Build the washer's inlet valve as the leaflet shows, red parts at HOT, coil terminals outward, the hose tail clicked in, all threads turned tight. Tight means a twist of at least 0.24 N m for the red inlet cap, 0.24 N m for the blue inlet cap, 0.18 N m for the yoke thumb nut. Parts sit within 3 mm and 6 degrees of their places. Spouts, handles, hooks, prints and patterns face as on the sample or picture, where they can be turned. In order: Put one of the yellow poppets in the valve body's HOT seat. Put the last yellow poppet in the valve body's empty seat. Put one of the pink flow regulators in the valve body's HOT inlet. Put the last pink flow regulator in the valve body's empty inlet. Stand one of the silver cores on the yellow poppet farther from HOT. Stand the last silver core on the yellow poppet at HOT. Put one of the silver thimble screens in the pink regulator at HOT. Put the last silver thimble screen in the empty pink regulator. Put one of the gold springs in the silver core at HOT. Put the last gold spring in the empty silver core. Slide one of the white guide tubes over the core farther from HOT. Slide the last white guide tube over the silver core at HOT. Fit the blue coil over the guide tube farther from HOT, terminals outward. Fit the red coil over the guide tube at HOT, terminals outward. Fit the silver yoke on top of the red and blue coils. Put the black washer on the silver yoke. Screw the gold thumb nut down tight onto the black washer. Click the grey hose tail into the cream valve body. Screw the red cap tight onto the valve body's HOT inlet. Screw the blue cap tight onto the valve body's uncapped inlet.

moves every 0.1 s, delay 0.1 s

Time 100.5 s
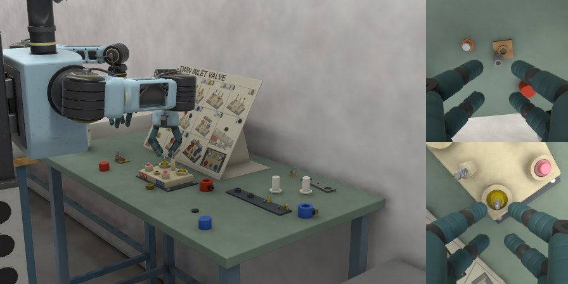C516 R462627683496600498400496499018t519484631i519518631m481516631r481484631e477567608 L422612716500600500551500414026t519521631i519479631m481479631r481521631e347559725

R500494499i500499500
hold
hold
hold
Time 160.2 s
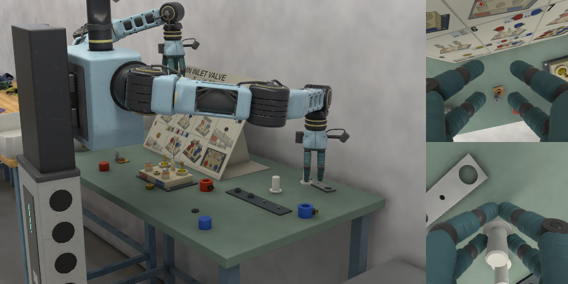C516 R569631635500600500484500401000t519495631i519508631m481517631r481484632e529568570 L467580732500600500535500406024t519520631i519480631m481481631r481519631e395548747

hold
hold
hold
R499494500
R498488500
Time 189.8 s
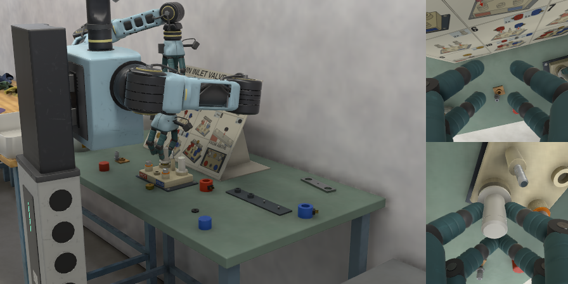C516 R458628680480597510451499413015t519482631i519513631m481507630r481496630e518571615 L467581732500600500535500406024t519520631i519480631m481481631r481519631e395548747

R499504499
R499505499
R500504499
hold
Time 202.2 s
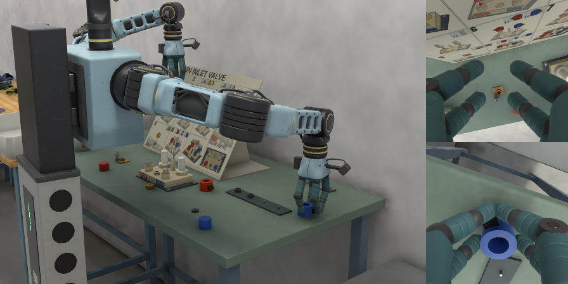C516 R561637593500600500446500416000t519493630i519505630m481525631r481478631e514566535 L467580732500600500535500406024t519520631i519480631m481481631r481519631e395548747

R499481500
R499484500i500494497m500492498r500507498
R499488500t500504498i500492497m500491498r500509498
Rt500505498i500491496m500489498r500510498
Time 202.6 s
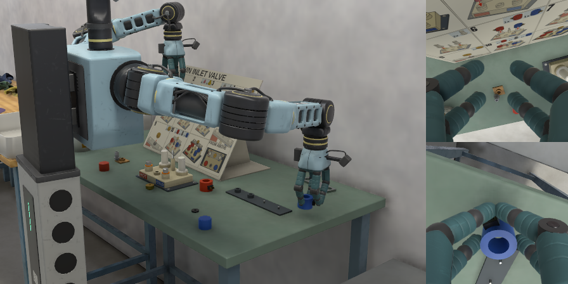C516 R561632593500600500446500416000t519492630i519505630m481525631r481478631e514565534 L467580732500600500535500406024t519520631i519480631m481481631r481519631e395548747

Rt500506497i500490495m500488497r500511497
Rt500507497i500489494m500487496r500513496
Ri500488494m500487496
Rt500507497
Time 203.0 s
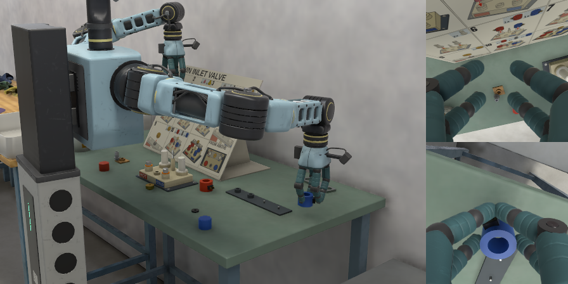C516 R561631593500600500446500416000t519493630i519504630m481524631r481478631e514565534 L467580732500600500535500406024t519520631i519480631m481481631r481519631e395548747

hold
R499498500
R499494500500501500500
R498487500
R494476503500502500500
R488467508500504499500
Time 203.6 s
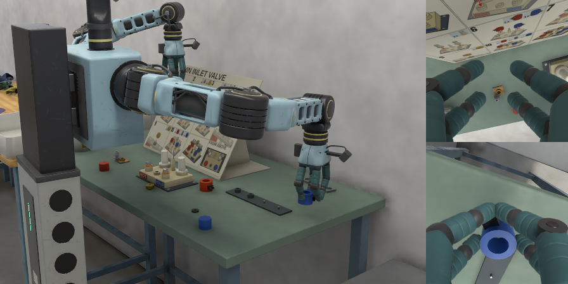C516 R561630593500600500445500416000t519493630i519504630m481524631r481478631e514565534 L467580732500600500535500406024t519520631i519480631m481481631r481519631e395548747

R475464518500507500500
R462466527500510500500e503492502
R451475535500512500500e506493506
R444484540500513500500
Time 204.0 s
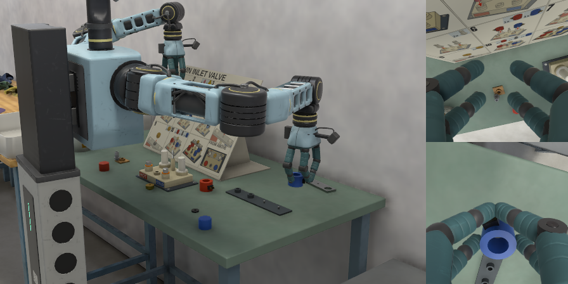C516 R554618599500600500439500421000t519493630i519504630m481524631r481478631e513563533 L467580731500600500535500406024t519520631i519480631m481481631r481519631e395548747

R441492542499514500500
R440496544500514500500
R439499544500514501500
R439500544500514501500
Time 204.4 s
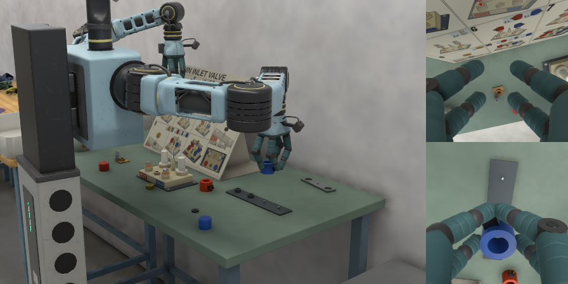C516 R536615613501600499428501431000t519493630i519504630m481524631r481478631e517562537 L467580732500600500535500406024t519520631i519480631m481481631r481519631e395548747

R439500543500514501500e522500541
R439500543500514500500e523498548
R438500543500514500500e521499554
R438500543500515500500
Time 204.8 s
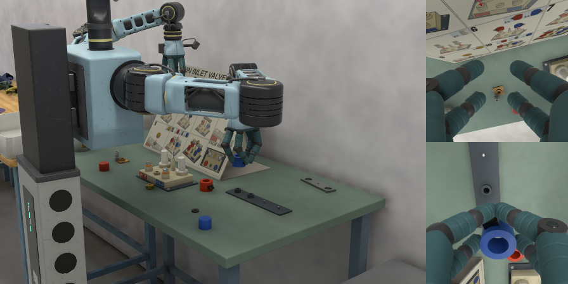C516 R517615627501600499418500443000t519493630i519504630m481524631r481478631e524562549 L467581732500600500535500406024t519520631i519480631m481481631r481519631e395548747

R438499544501515501500
R438500544501515501500
R439501544501514501500
R440501543500514500500
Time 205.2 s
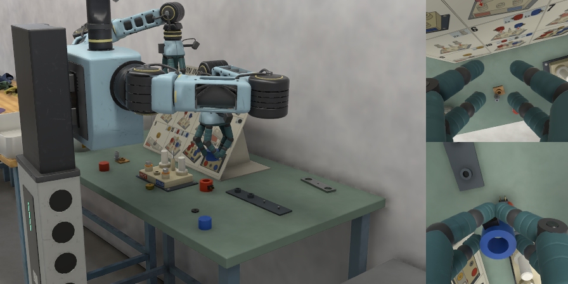C516 R501615639501600499411501455000t519493630i519504630m481524631r481478631e529562569 L467580732500600500535500406024t519520631i519480631m481481631r481519631e395548747

R445502539500513500500
R451503533501511500500
R463506524501508501500
R475507516501506501500
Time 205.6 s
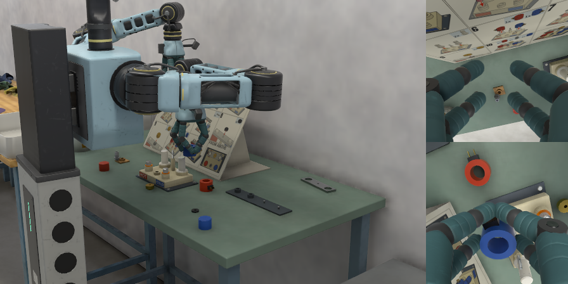C516 R482616653502600498405501469000t519493630i519504630m481524631r481478631e528563592 L467581732500600500535500406024t519520631i519480631m481481631r481519631e395548747

R486506508
hold
hold
hold
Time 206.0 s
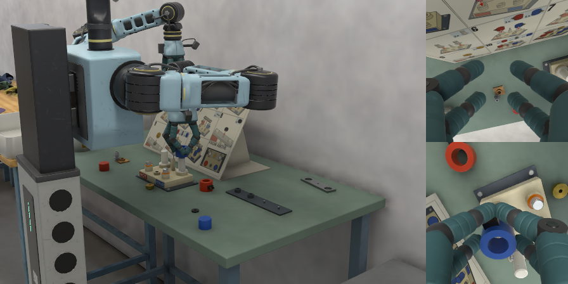C516 R477618656501600498404500473000t519493630i519504630m481524631r481478631e526565599 L467581732500600500535500406024t519520631i519480631m481481631r481519631e395548747

Rt500504499i500493497m500491498r500509498
Rt500502499i500496498m500495499r500506498
hold
R500499499
Rt500504499i500494497m500493498r500508498
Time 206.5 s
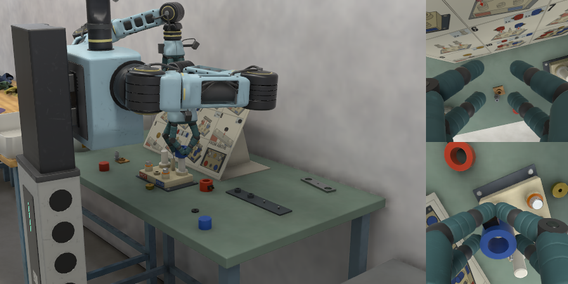C516 R477618656501600498404500473000t519492630i519505630m481525631r481477631e526565599 L467581732500600500535500406024t519520631i519480631m481481631r481519631e395548747

R501499498t500505499i500493497m500491498r500509498
Rt500506498i500491496m500490497r500510497
Rt500505498i500493497m500491498r500509498
Rt500502499i500495498m500494499r500506499
hold
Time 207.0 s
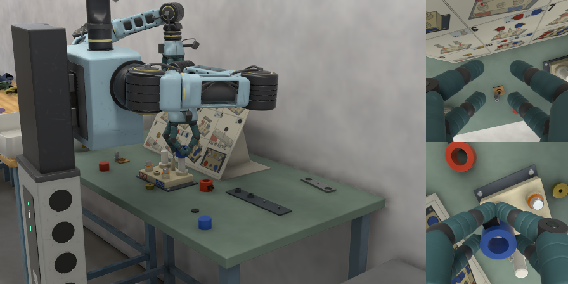C516 R478618656501600498404500473000t519493631i519505631m481525631r481478631e526565599 L467581732500600500535500406024t519520631i519480631m481481631r481519631e395548747

hold
R499500499t500504498i500494497m500493498r500508498
R499501499500499500500t500505498i500492497m500491498r500509498
R499503499i500491496m500490498r500510497
R499504499t500506497i500490495m500488497r500512496
R499506499t500507497i500489494m500487496r500513496
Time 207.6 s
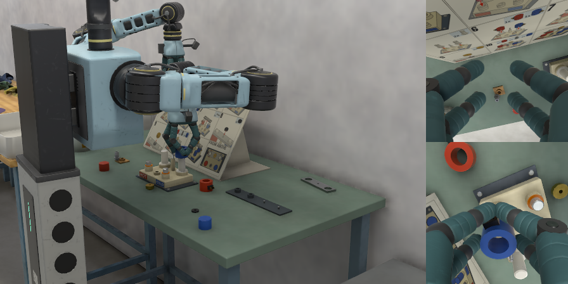C516 R477618656501600498404500473000t519493631i519505631m481525631r481478631e526565599 L467581732500600500535500406024t519520631i519480631m481481631r481519631e395548747

R499508499i500488494m500486496
R499511498t500502500i500497499m500495499r500504499
R500515498t500501500
R500518498t500501499
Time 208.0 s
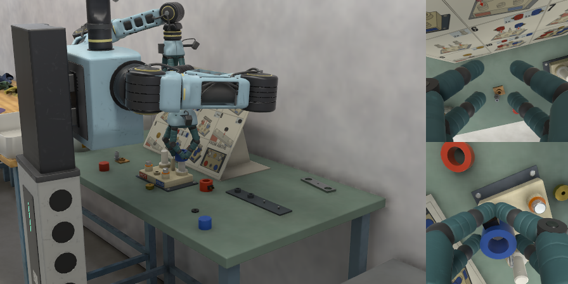C516 R477622656501600498404500472000t519492631i519505631m481525631r481477631e526566599 L467581732500600500535500406024t519520631i519480631m481481631r481519631e395548747

R500519499i500497498
R499517499
R500512499
R500507499
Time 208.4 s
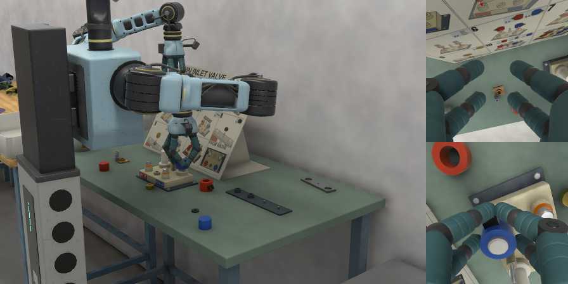C516 R477627656501600498404500472000t519492630i519505630m481525631r481477631e526569599 L467581732500600500535500406024t519520631i519480631m481481631r481519631e395548747

hold
hold
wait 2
R499500498t500501500i500499499m500496499
R499501498t500493501i500508501m500499499r500501499
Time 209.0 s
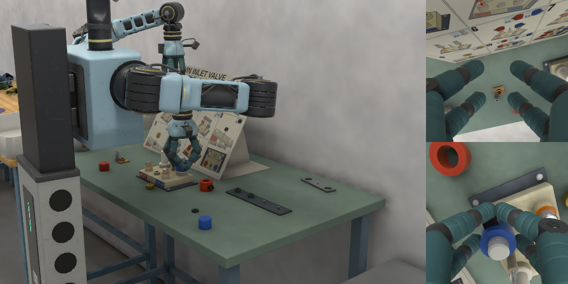C516 R477629656501600498404500472000t519492630i519505630m481525631r481477631e526570599 L467581732500600500535500406024t519520631i519480631m481481631r481519631e395548747

Rt500482501i500520501m500503500r500495500
R500500499t500478501i500525501m500505500r500492500
R500497499t500483500m500505500r500492500
R500492499r500495500
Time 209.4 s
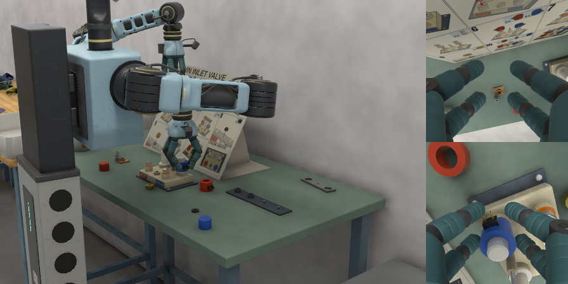C516 R477629656501600498404500472018t519481631i519515631m481526631r481475631e526570599 L467581732500600500535500406024t519520631i519480631m481481631r481519631e395548747

R500485499t500498500r500498500
R499480499
R500481499
R500484499
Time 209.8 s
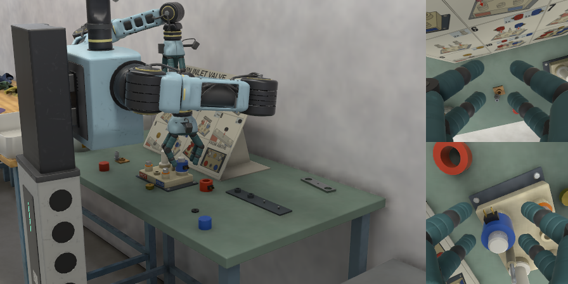C516 R477626656501600498404500472045t519469632i519531631m481531631r481469631e526568599 L467581732500600500535500406024t519520631i519480631m481481631r481519631e395548747

R500490499
hold
hold
hold
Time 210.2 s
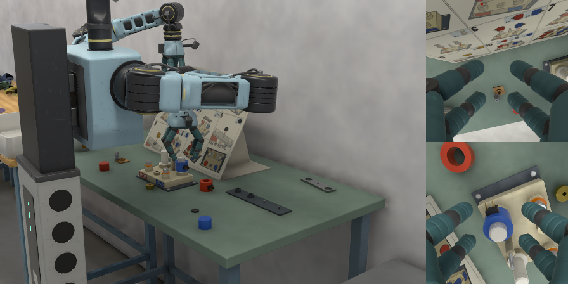C516 R477622656501600498404500472045t519469632i519531631m481531631r481469631e526566599 L467581732500600500535500406024t519520631i519480631m481481631r481519631e395548747

hold
R501500494t500498500i500501500m500502500r500498500e502497495
R503501488e504496489
R508503477500501500500
R515505467501502500500
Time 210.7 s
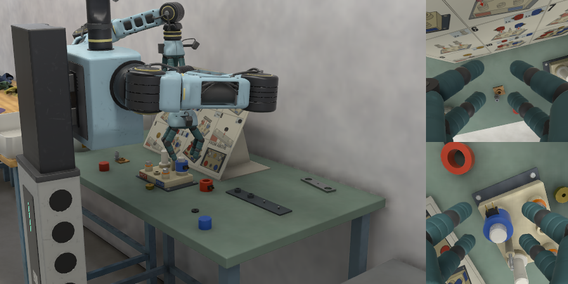C516 R478622655501600498404500472047t519468632i519531631m481532631r481468631e527566598 L467581732500600500535500406024t519520631i519480631m481481631r481519631e395548747

R527507462
R538510462501502501500
R542515470
R538520480
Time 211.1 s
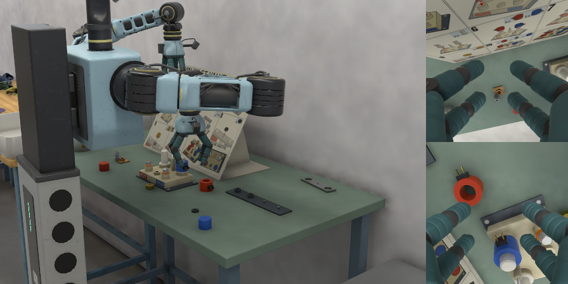C516 R483623646501600499403500474048t519468632i519532631m481532631r481468631e529566583 L467581732500600500535500406024t519520631i519480631m481481631r481519631e395548747

R526521489500501500500
R515518494
R506512498
hold
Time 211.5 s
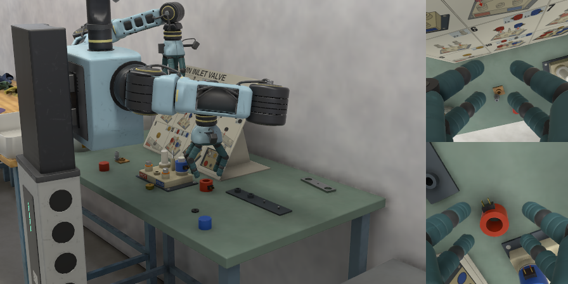C516 R494629640499600500403499475048t519468632i519532631m481532631r481468631e529568572 L467580732500600500535500406024t519520631i519480631m481481631r481519631e395548747

hold
hold
hold
hold
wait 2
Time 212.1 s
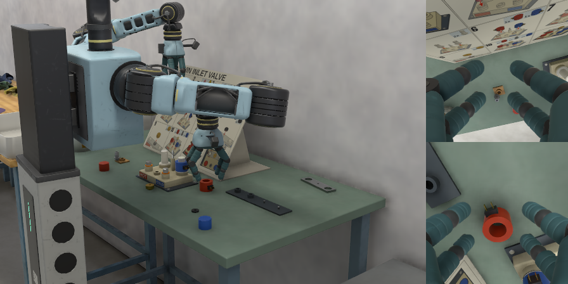C516 R495632640500600500403500475048t519468632i519532631m481532631r481468631e529569572 L467581732500600500535500406024t519520631i519480631m481481631r481519631e395548747

hold
R499500499
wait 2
R499501499
R499503499500501500500
R499508499
R499512499
R499514499
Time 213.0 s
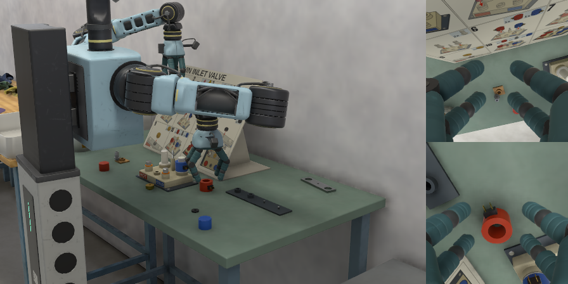C516 R495633640500600500403499476048t519468632i519532631m481532631r481468631e529569572 L467581732500600500535500406024t519520631i519480631m481481631r481519631e395548747

R499515499
R499512499
R500509499
hold
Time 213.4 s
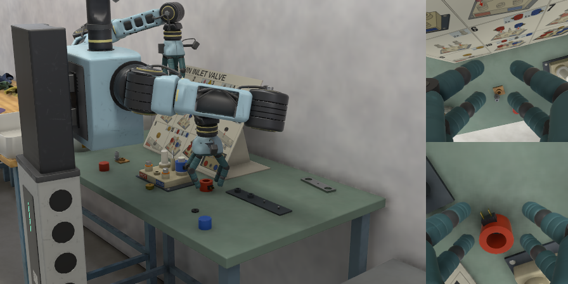C516 R495637640499600499403499476048t519468632i519532631m481532631r481468631e529572572 L467581732500600500535500406024t519520631i519480631m481481631r481519631e395548747

hold
hold
R499500499
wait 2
R499501499t500506500i500495500m500495500r500505500
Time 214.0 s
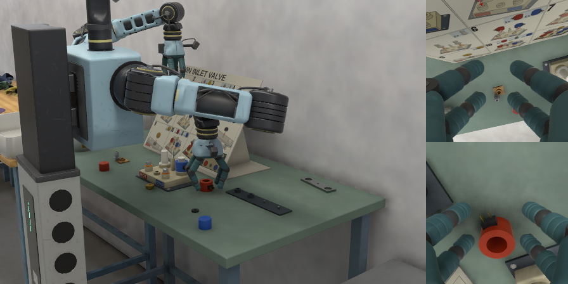C516 R495638640500600500403500476048t519468632i519532631m481532631r481468631e529572572 L467581732500600500535500406024t519520631i519480631m481481631r481519631e395548747

hold
Ri500495500m500495500r500505500
Rt500506500i500494500m500495500r500505500
Rt500506500i500494500m500495500r500505500
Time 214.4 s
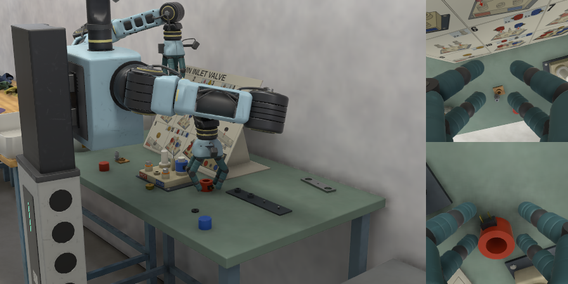C516 R495639640500600500403500476038t519473632i519527631m481528631r481472631e529572572 L467581732500600500535500406024t519520631i519480631m481481631r481519631e395548747

R500500499t500506500i500494500m500495500r500505500
Rt500506500i500494500m500495500r500505500
Rt500506500i500494500m500499500r500501500
Rt500506500i500494500m500501500
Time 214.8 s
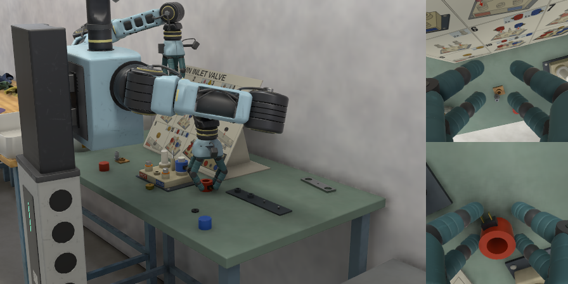C516 R495639640500600500403500476024t519481632i519521631m481524631r481476632e529572572 L467581732500600500535500406024t519520631i519480631m481481631r481519631e395548747

Rt500506500i500494500m500500499
Rt500506500i500494500
Rt500506500i500494500m500499500
Rt500507499i500494499m500500501
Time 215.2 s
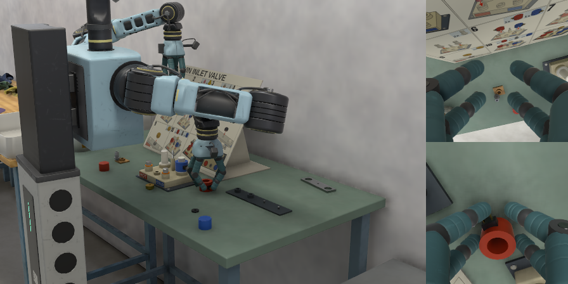C516 R495639640500600500403500476010t519488632i519514631m481525631r481475631e529572572 L467581732500600500535500406024t519520631i519480631m481481631r481519631e395548747

Rt500507499i500494499m500501500
Ri500494500
hold
Ri500495500m500499500
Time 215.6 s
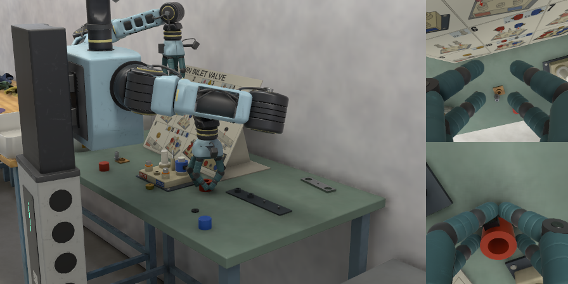C516 R495639640500600500403500476000t519494631i519509631m481526631r481476631e529572572 L467581732500600500535500406024t519520631i519480631m481481631r481519631e395548747

Rt500504499i500495498m500494499r500506499
Rt500505498i500494497m500492499r500508498
hold
R499498499t500505497i500493496m500491498r500508498
R499495499t500506498i500492496r500509498
R499490499
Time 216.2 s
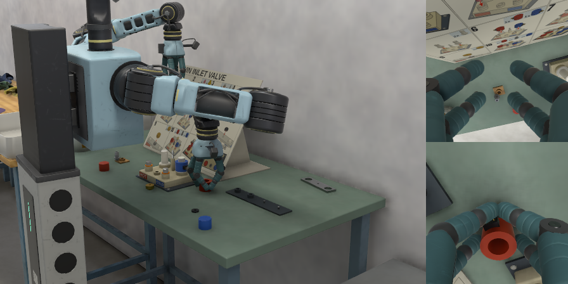C516 R495639640500600500403499476000t519495631i519507631m481525631r481477631e529572572 L467581732500600500535500406024t519520631i519480631m481481631r481519631e395548747

R500486499t500506497m500491497r500509497
R500483499t500504498i500494497m500493498r500506498
R500482499r500507498
R499485499t500505498i500492497m500491498r500509498
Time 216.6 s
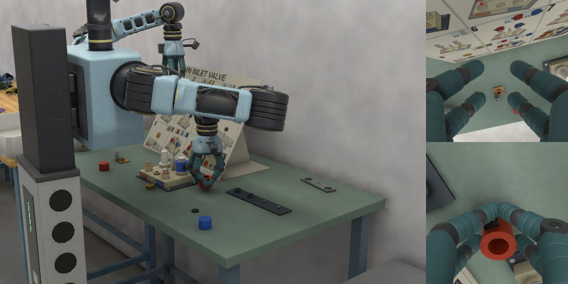C516 R495636640500600500403500476000t519496631i519507631m481525631r481478631e529571572 L467581732500600500535500406024t519520631i519480631m481481631r481519631e395548747

R499489500i500491496m500490498r500510498
R500493500t500507497i500489495m500489497r500512497
Ri500488494m500487496r500513496
R500498499t500508496i500487494m500486496r500514495
